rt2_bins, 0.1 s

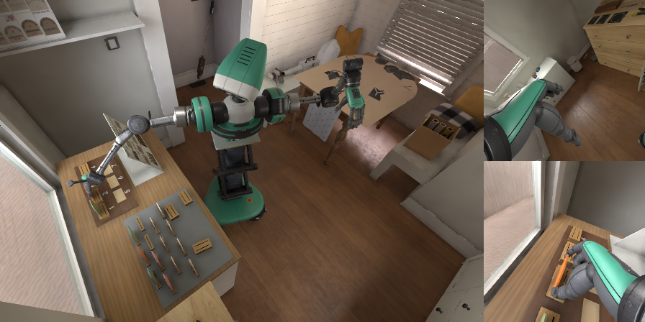R 105 -879 112, 14 -35 -93, -94 -34 -1, 48, tips 15 4 125, 15 91 126, 6 44 67, -10 41 60, -21 40 54. L 343 392 591, 0 0 -100, -100 0 0, 96, tips 15 12 123, 21 -106 124, 4 -106 125, -13 -107 122, -28 -104 102. Base. Camera 955 -322 1268, -57 23 -79, 29 95 6

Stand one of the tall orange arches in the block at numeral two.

0 128 128 128 128 128 128 115 128 123 128 128 133 128 128 128 128 128 128 128 128 128 129 128 128 128 128 128 128 0 128 128 128 128 128 128 128 128 128 128 128 128 128 128 128 128 128 128
